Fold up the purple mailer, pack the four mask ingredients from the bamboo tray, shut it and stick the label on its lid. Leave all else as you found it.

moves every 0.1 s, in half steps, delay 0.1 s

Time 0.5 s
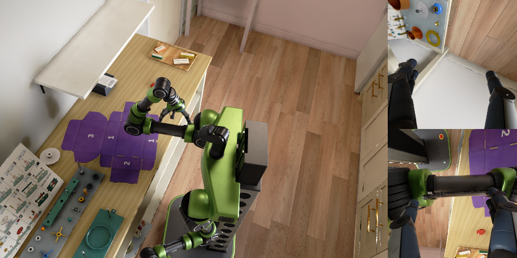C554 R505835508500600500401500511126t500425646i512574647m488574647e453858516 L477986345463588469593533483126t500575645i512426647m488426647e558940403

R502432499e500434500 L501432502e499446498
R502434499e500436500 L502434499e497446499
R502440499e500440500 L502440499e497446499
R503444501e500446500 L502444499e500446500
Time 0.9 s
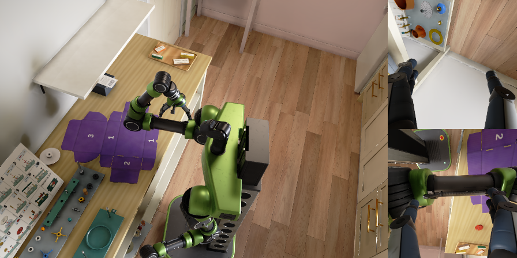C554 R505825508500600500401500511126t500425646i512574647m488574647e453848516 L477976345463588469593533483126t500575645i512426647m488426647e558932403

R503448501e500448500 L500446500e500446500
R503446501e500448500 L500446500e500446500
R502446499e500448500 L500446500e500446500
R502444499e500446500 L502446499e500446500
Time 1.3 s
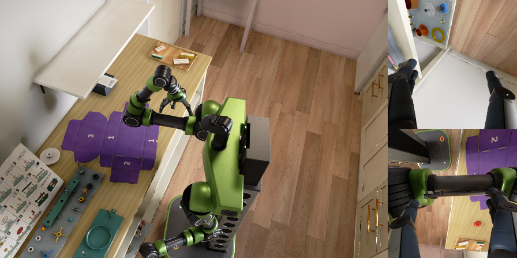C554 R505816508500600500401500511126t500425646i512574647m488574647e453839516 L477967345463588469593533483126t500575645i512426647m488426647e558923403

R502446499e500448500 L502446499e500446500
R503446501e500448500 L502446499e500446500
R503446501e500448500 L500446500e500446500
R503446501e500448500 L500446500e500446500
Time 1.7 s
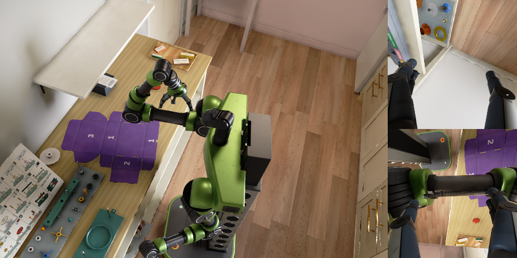C554 R505807508500600500401500511126t500425646i512574647m488574647e453830516 L477958345463588469593533483126t500575645i512426647m488426647e558914403

R503448498e500450500 L500446500e500446500
R503454498e502456499 L502454499e500444500
R503466498e502468499 L503466501e503454501
L503482501
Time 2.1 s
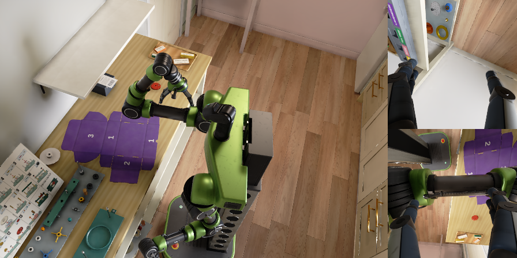C554 R505799508500600500401500511126t500425646i512574647m488574647e453821516 L477950345463588469593533483126t500575645i512426647m488426647e558905403

hold
hold
hold
hold
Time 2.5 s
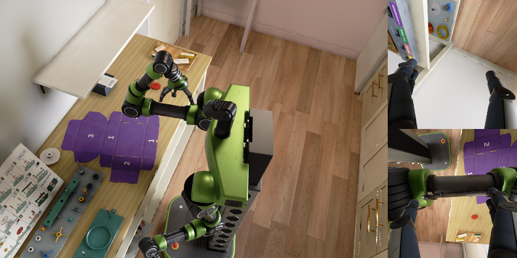C554 R505797508500600500401500511126t500425646i512574647m488574647e453819516 L477948345463588469593533483126t500575645i512426647m488426647e559902403

R503494501e500496500 L502494499e499494498
R503486501e500488500 L502486499e499486498
R503476501e500478500 L502476499e499476498
R502466499e500468500 L500466500e499466498
R502456499e500458500 L500456500e499456498
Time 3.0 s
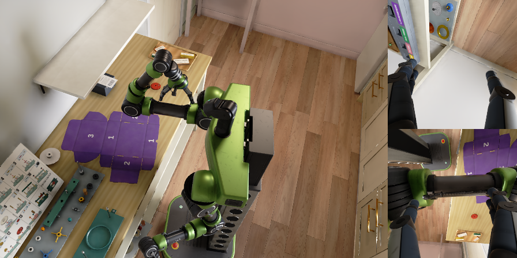C554 R505795508500600500401500511126t500425646i512574647m488574647e453818516 L477945345463588469593533483126t500575645i512426647m488426647e559900403

R502446499e500448500 L500446500e499448498
R503438501e500440500 L502438499e500444500
R503430501e500432500 L502430499e499444498
R503432501e500432500 L502430499e499444498
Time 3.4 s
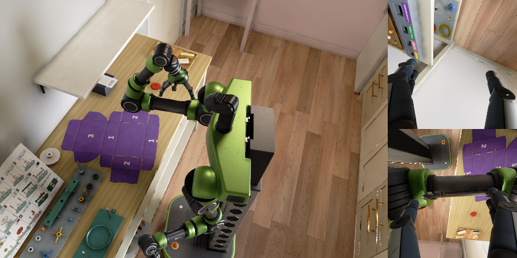C554 R505784508500600500401500511126t500425646i512574647m488574647e453807516 L477935345463588469593533483126t500575645i512426647m488426647e558890403

R502436499e500438500 L503436501e499444498
R503442498e500444500 L503442501e500444500
R503444498e500446500 L503444501e500444500
R504444500e500444500 L500442500e499444498
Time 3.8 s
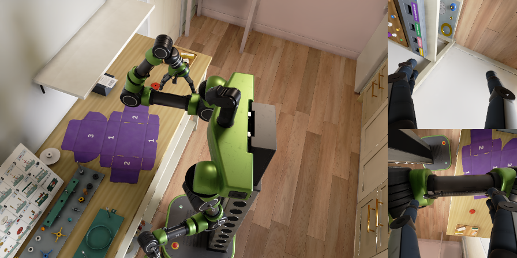C554 R505775508500600500401500511126t500425646i512574647m488574647e453799516 L477926345463588469593533483126t500575645i512426647m488426647e558883403

R503442501e500444500 L500442500e499444498
R503444501e500446500 L500444500e499444498
R502442499e500444500 L502442499e500444500
R502444499e500446500 L502444499e500444500
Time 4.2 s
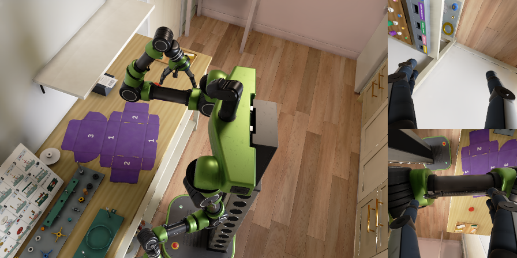C554 R505766508500600500401500511126t500425646i512574647m488574647e453790516 L477917345463588469593533483126t500575645i512426647m488426647e558874403

R502442499e500444500 L502442499e500444500
R503444501e500446500 L502444499e500444500
R503444501e500446500 L503444501e500444500
R504442500e500444500 L503442501e500444500
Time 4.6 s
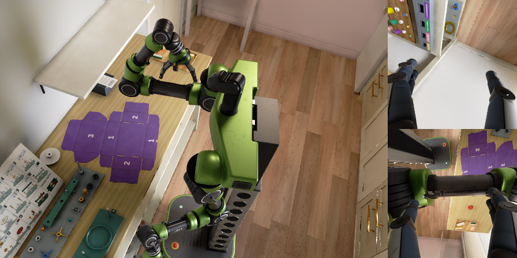C554 R505756508500600500401500511126t500425646i512574647m488574647e453779516 L477907345463588469593533483126t500575645i512426647m488426647e558863403

R504444500e500446500 L503444501e500444500
R503442498e500444500 L502442499e499444498
R502444499e500446500 L502444499e499444498
R502442499e500446500 L502442499e499444498
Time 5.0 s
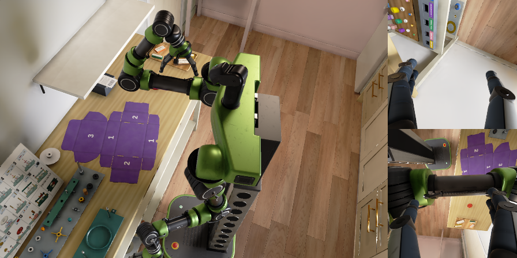C554 R505748508500600500401500511126t500425646i512574647m488574647e453772516 L477899345463588469593533483126t500575645i512426647m488426647e558856403

R503442501e500444500 L500442500e499444498
R503442501e500444500 L500442500e499444498
R503444501e500446500 L502444499e499444498
R504446500e500448500 L502446499e500444500
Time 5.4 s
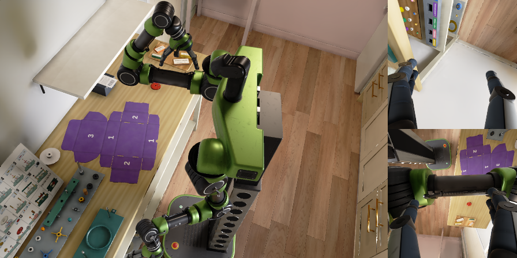C554 R505739508500600500401500511126t500425646i512574647m488574647e453762516 L477890345463588469593533483126t500575645i512426647m488426647e558847403

R503444498e500446500 L502444499e500444500
R503444498e500446500 L503444501e500444500
R502442499e500444500 L503442501e500444500
R503444501e500446500 L503444501e500444500
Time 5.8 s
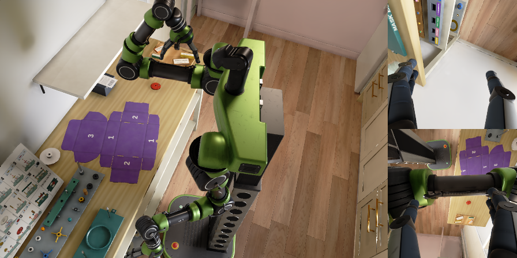C554 R505730508500600500401500511126t500425646i512574647m488574647e453754516 L477881345463588469593533483126t500575645i512426647m488426647e558838403

R503442501e500444500 L502442499e499444498
R504444500e500446500 L502444499e499444498
R504450500e500452500 L502450499e500444500
R503460498e502462499 L502458499e500446500
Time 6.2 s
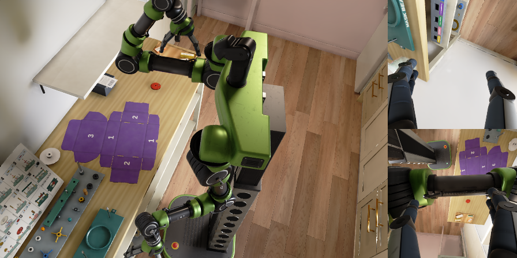C554 R505721508500600500401500511126t500425646i512574647m488574647e453744516 L477872345463588469593533483126t500575645i512426647m488426647e558829403

R502470499 L503470501e500458500
R502480499 L503480501e500474500
hold
hold
